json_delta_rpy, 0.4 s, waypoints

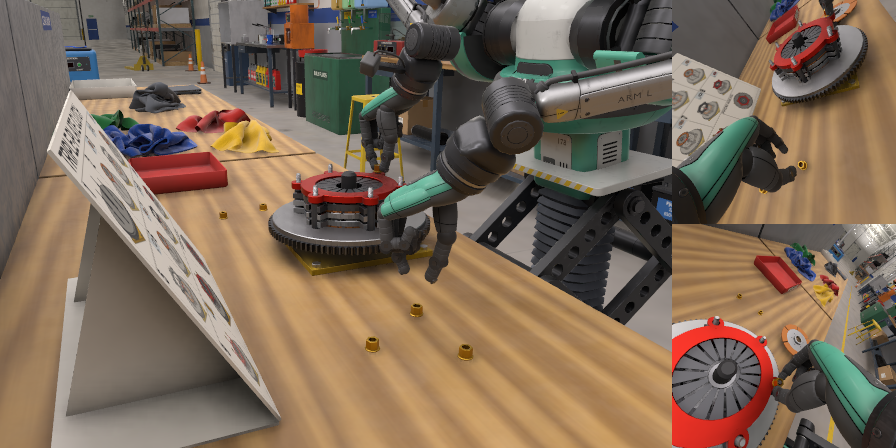R 375 -42 122, -1 1 -100, 22 -98 -1, 3, tips 15 34 124, 15 60 126, 6 44 74, -10 40 66, -22 39 60. L 468 258 63, -1 -1 -100, -52 86 0, 11, tips 15 -29 125, 15 -66 125, 6 -43 74, -10 -40 66, -22 -39 59. Base. Camera 796 820 342, -35 -88 -32, -93 37 -1

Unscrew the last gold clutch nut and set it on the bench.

{"right": {"position": {"x": 0.1, "y": -0.6, "z": 0.1}, "rotation": {"roll": 0.2, "pitch": -0.3, "yaw": 37.6}, "grip": 0.00, "thumb": {"thumb_x": 1.1, "thumb_y": 13.4, "thumb_z": -5.1}, "index": {"index_x": 3.1, "index_y": -17.4, "index_z": -6.3}, "middle": {"middle_x": 0.0, "middle_y": 0.1, "middle_z": -2.9}, "ring": {"ring_x": 0.0, "ring_y": 0.0, "ring_z": -3.0}, "little": {"little_x": 1.0, "little_y": 0.0, "little_z": -3.0}}, "left": {"position": {"x": -0.1, "y": 0.1, "z": 0.0}, "thumb": {"thumb_x": -0.1, "thumb_y": -0.1, "thumb_z": 0.0}, "index": {"index_x": -0.3, "index_y": 0.5, "index_z": -0.1}, "middle": {"middle_x": -0.2, "middle_y": 0.6, "middle_z": -0.5}, "ring": {"ring_x": 0.0, "ring_y": -0.1, "ring_z": -0.5}, "little": {"little_x": 0.1, "little_y": -0.6, "little_z": 0.2}}, "base": {"forward": 0.1, "left": 0.0, "turn_left": 0.0}}
